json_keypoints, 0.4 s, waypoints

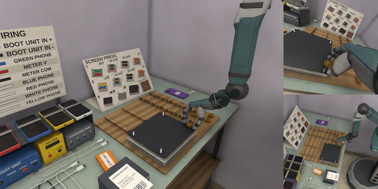R 454 156 84, 4 35 -94, 99 -13 0, 34, tips 14 22 124, 24 71 125, 6 72 125. Base. Camera 82 735 563, 68 -57 -46, -63 -77 1
{"arm": {"points": [448.6, 114.1, 196.2, 426.9, 159.2, 83.8, 480.8, 152.2, 83.7], "thumb": [14.2, 22.2, 124.2], "index": [24.1, 71.4, 125.1], "middle": [6.5, 71.8, 124.9]}, "base": [0.0, 0.0, 0.000]}

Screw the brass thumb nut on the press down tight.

{"arm": {"points": [454.4, 151.7, 204.6, 428.2, 151.1, 84.4, 480.1, 165.4, 85.1], "thumb": [14.4, 22.4, 124.2], "index": [24.6, 71.9, 125.1], "middle": [6.4, 72.3, 125.0]}, "base": [-0.4, 0.0, 0.000]}
